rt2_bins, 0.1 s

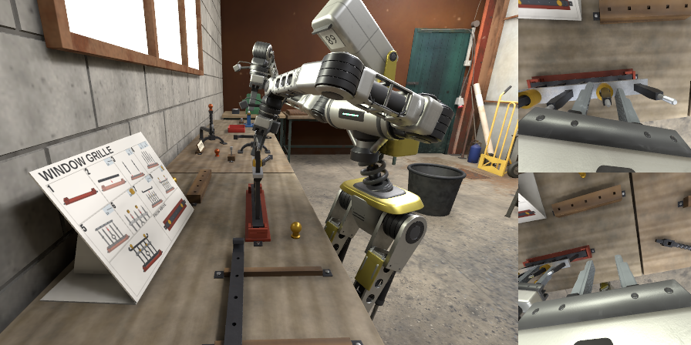R 324 -331 322, 19 -7 -98, -35 -94 0, 38. L 385 -122 197, 24 -18 -95, -61 -79 0, 42. Base. Camera 729 725 408, -37 -88 -30, -92 38 1

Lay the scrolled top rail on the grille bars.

0 128 128 128 128 128 128 167 127 128 133 128 128 128 158 128 128 128
